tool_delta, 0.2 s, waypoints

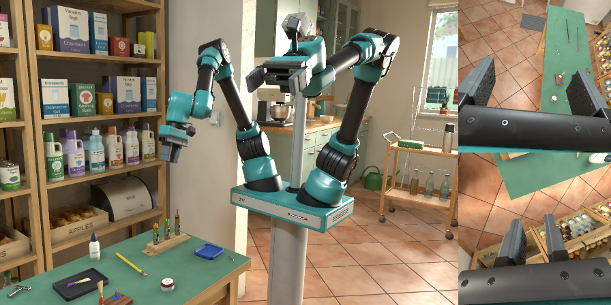R -194 265 1169, -15 95 -29, -62 -32 -71, 26. L 92 7 780, -55 39 -74, -81 -1 59, 94. Camera 518, 1 20 98, 100 -3 0

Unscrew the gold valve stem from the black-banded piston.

R541506543505496514500 L500500500500500500500
